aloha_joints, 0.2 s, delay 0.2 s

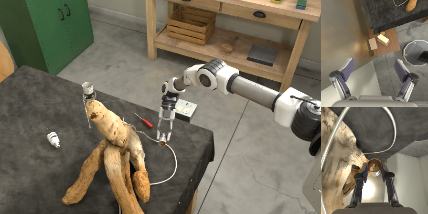R joints 88 64 49 40 -71 25, 409 -667 137, 36 57 -74, -90 43 -11, 32. L joints 167 4 87 9 -58 110, 586 235 695, 39 -19 -90, -85 -45 -27, 96. Torso joints 845. Camera 710 244 1282, -21 -68 -70, -95 31 -1
[2.915, 0.077, 1.510, 0.159, -1.010, 1.922, 1.00, 1.535, 1.115, 0.859, 0.691, -1.238, 0.438, 0.33, 0.845]

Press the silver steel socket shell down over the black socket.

[2.915, 0.077, 1.511, 0.159, -1.010, 1.922, 1.00, 1.535, 1.110, 0.842, 0.673, -1.264, 0.431, 0.00, 0.845]
